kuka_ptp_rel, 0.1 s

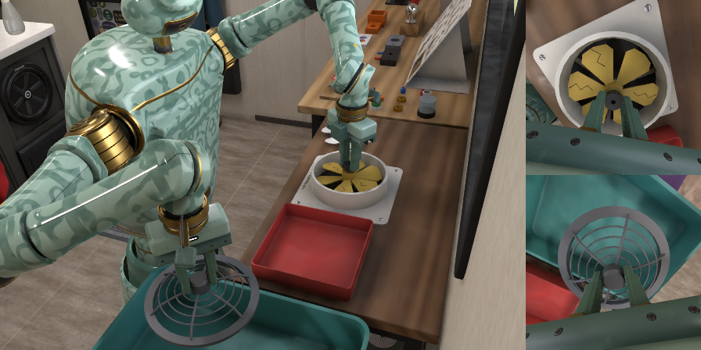R joints 124 83 -87 118 -131 139 -151, 401 -411 152, 1 0 -100, -72 -70 0, 31. L joints 135 17 -123 97 142 -78 142, 514 76 75, 1 0 -100, 82 -57 1, 23. Torso joints 221. Base. Camera 725 -830 714, -35 73 -58, 92 39 -7

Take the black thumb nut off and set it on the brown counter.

R: PTP_REL {A1 -0.04, A2 -0.06, A3 -0.02, A4 -0.08, A5 0.01, A6 -0.05, A7 0.01}
R: GRIP(0.0)
L: PTP_REL {A1 0.59, A2 -0.64, A3 -1.12, A4 -0.48, A5 0.91, A6 0.87, A7 4.19}
L: GRIP(0.3)
